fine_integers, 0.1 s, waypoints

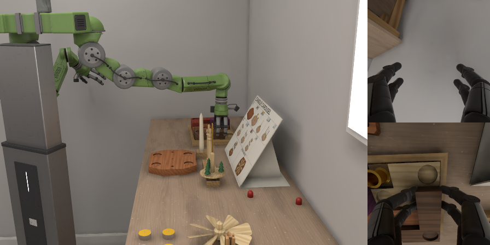R 496 -631 56, -2 3 -100, -86 -51 1, 42, tips 18 -29 145, 18 29 146, -18 30 146, -18 -29 146. L 515 165 273, 76 -6 -65, 8 100 0, 112, tips 18 64 147, 18 -64 147, -18 -64 147, -18 64 146. Base. Camera -1238 -1343 638, 85 45 -27, 46 -89 -2
49570,-63110,5596,-27173,15537,487,4235,1837,-2925,14529,1842,2910,14554,-1842,2961,14599,-1842,-2891,14591,51498,16529,27313,901,22706,-450,11215,1836,6438,14681,1842,-6377,14664,-1842,-6378,14658,-1842,6394,14645,0,0,0

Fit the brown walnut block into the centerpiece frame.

49482,-62934,5522,-27130,15513,496,2981,1843,-3035,14531,1842,2918,14657,-1842,3070,14602,-1842,-2997,14593,51490,16550,27297,901,22708,-448,11232,1836,6432,14684,1842,-6427,14733,-1842,-6385,14729,-1842,6403,14637,-10,-30,2
